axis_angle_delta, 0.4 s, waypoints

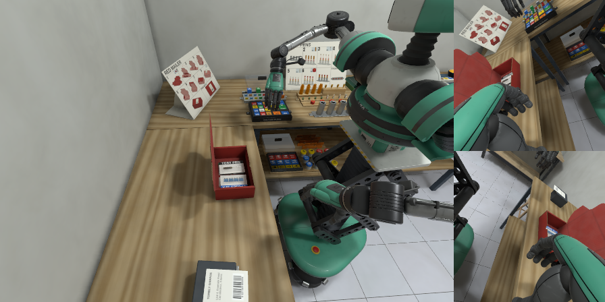R 324 -273 186, 0 0 -100, 26 97 0, 64, tips 15 7 125, 21 86 125, 4 87 125, -13 87 122, -28 89 109. L 323 282 184, 0 -1 -100, -27 96 -1, 64, tips 15 -7 124, 21 -86 126, 4 -86 126, -12 -87 122, -27 -89 109. Base. Camera 611 577 713, -5 -72 -69, -100 7 -1

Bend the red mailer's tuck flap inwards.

right position: -0.1 0.0 0.0; gripper: 6.4; thumb: 0.0 0.0 0.0; middle: 0.0 0.0 0.1; ring: 0.0 0.0 0.0; little: 0.0 0.0 0.0
left position: -0.1 0.0 0.0; gripper: 5.3; thumb: 5.6 -5.8 -2.3; index: 0.4 -4.4 -1.8; middle: 0.0 -4.2 -0.5; ring: -0.2 -3.1 -0.6; little: -0.6 -1.6 -0.7
base: 0.0 0.0 0.0
